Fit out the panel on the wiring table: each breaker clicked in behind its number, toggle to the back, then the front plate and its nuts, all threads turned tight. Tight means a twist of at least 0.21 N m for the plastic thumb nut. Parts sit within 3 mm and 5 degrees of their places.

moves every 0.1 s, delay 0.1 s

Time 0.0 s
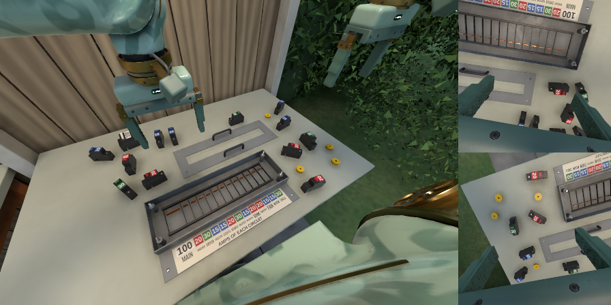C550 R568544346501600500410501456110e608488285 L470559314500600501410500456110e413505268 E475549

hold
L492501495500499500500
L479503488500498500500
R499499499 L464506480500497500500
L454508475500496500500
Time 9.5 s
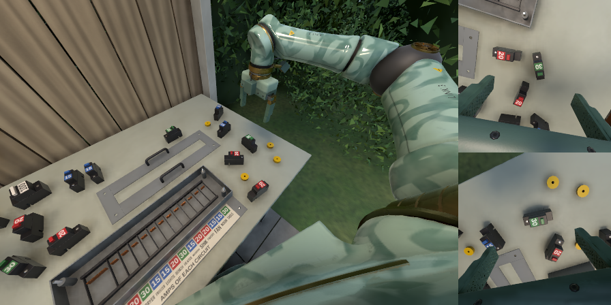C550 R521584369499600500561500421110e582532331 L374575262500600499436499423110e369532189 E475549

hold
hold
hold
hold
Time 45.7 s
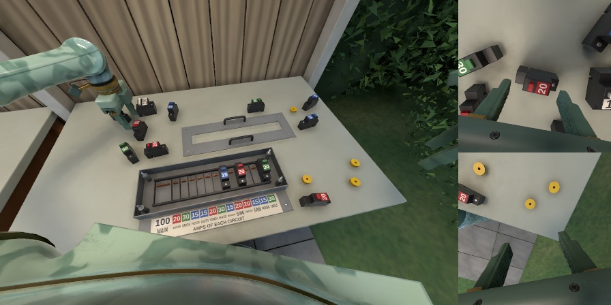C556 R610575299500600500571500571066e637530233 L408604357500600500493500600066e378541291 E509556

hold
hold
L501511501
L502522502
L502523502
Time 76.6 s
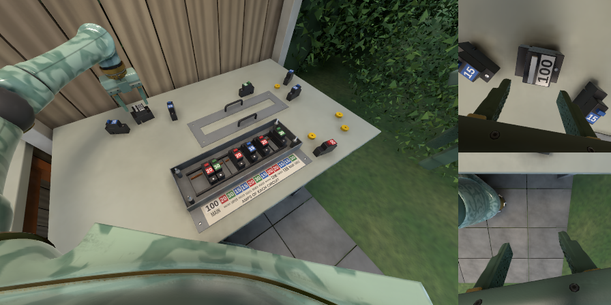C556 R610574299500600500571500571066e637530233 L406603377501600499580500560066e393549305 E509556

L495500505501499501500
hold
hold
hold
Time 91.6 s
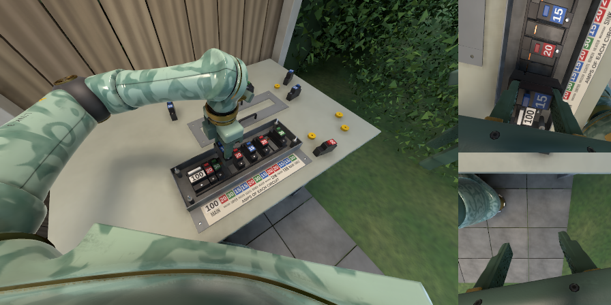C556 R610574299500600500571500571066e637530233 L495594317499600500553501415043e424553318 E509556

L499510498
L499517499
L499523499
L500525499
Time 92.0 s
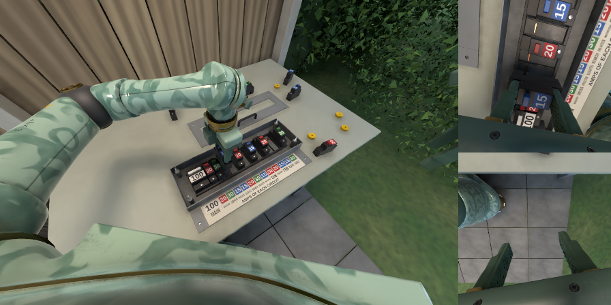C556 R610574299500600500571500571066e637530233 L495600317498600500553501415043e424557317 E509556

L500521500
L500517500
L500514499
L499512499
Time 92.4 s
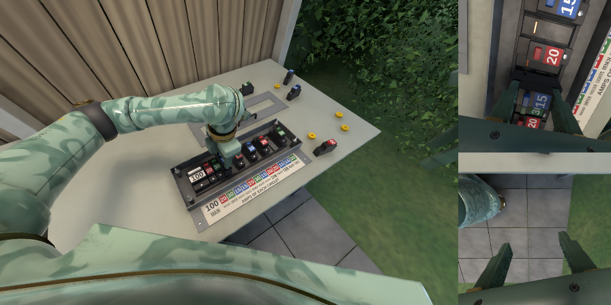C556 R610574299500600500571500571066e637530233 L495609317498600500553501415043e424564315 E509556

L499511499
L500511500
L500509500
L499511500
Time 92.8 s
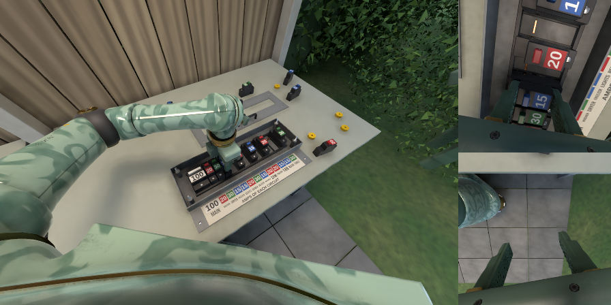C556 R610574299500600500571500571066e637530233 L495613317499600500553501415043e424568313 E509556

hold
L499510500
L499505500e500507497
L499499500
L499498500
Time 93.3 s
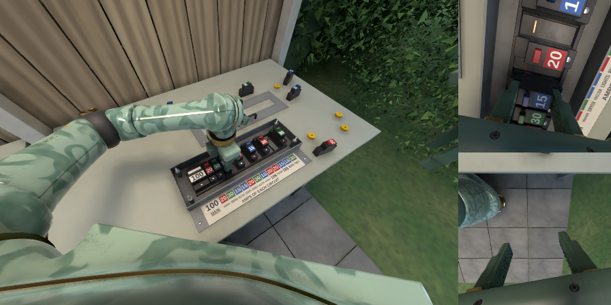C556 R610575299500600500571500571066e637530233 L495613317499600500553501415043e423569313 E509556

hold
hold
hold
L500499500500500500500
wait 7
L500499500500500500523
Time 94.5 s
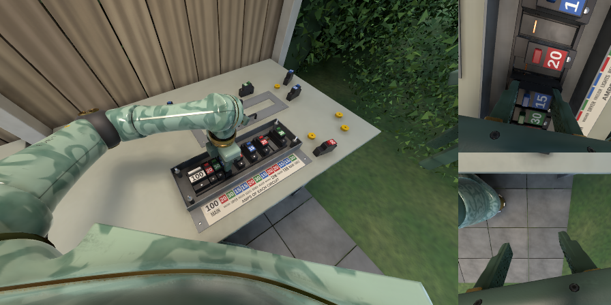C556 R610574299500600500571500571066e637530233 L495613317499600500553501415043e424569313 E509556

hold
L500500499
hold
hold
L500490500500499500500
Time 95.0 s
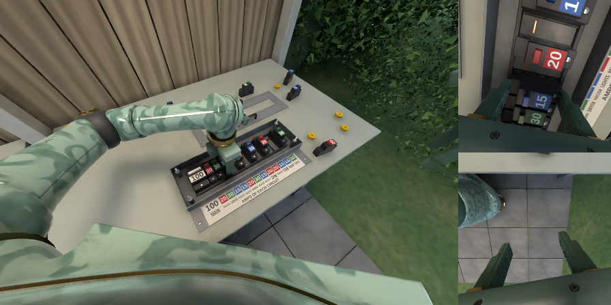C556 R610574299500600500571500571066e637530233 L495613317499600500553501415066e424569313 E509556

L499475500500498500500
L496465504500491500500
L492462510500481500500
L483470520500471500500
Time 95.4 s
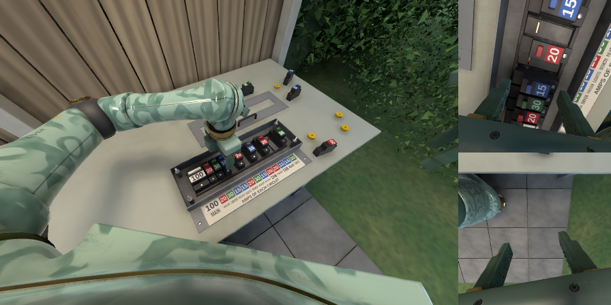C556 R610574299500600500571500571066e637530233 L494604317499600500559501419066e423561316 E509556

L473484530500463500500
L468495536500459500500
L468502536500457501500e477494493
L470504533500457501500
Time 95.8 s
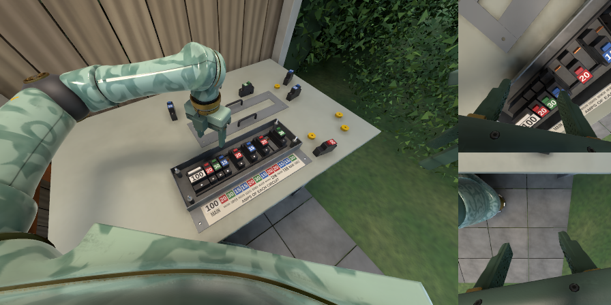C556 R610574299500600500571500571066e637530233 L484595329499600500592500460066e413550315 E509556

L472505531501457500500
L473504531501457500500
L473504530501458501500
L473504530501457501500
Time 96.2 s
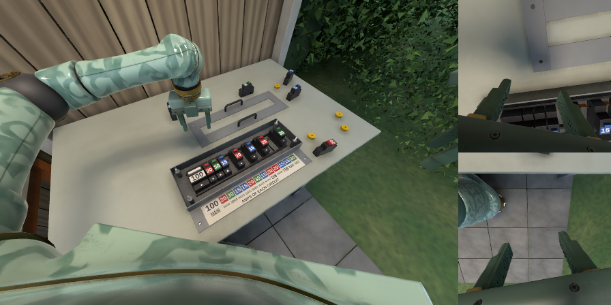C556 R610574299500600500571500571066e637530233 L471597344500600499597500525066e406548313 E509556

L474504530501457500500
L473504531501457500500
L473505531501458501500
L472505532501458501500
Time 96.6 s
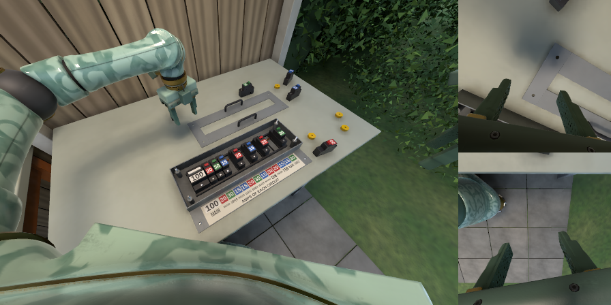C556 R610574299500600500571500571066e637530233 L459599357500600499561500579066e403546311 E509556

L470504534501457501500
L468505537501458500500
L467505538501462500500
L470505535501469501500
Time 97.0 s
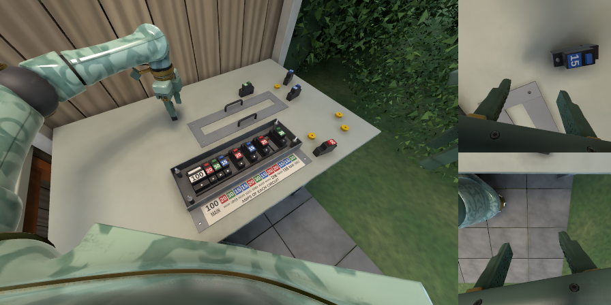C556 R610574299500600500571500571066e637530233 L446602373500600499500501600066e405545313 E509556

L476504527501478501500
L485502517501488501500
L494500507501496500500
hold
